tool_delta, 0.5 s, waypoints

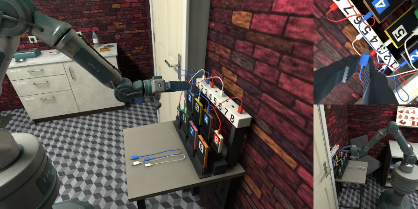R 98 322 656, 96 12 25, -27 54 80, 14. Base. Camera 1360, -3 52 85, 100 6 0

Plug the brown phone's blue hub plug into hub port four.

R493490619500499568486 B500500500
